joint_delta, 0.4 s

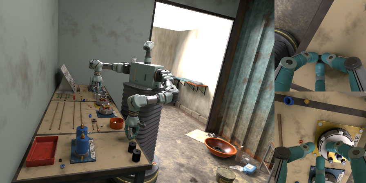R joints 83 69 -77 133 -127 118 80, 350 -310 133, 0 1 -100, -57 82 1, 23, tips 0 -20 146, 17 10 147, -17 10 147. L joints 77 39 -85 69 -129 100 25, 596 308 14, 1 0 -100, 90 43 0, 8, tips 0 11 146, 11 -6 146, -10 -6 146. Torso joints 390. Base. Camera 1381 847 550, -80 -55 -24, -58 80 13

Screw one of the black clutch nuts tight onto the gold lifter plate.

Rt500500500i500500500m500500500 L525507494514504526495492t500490495i488507493m512507493 B500500500
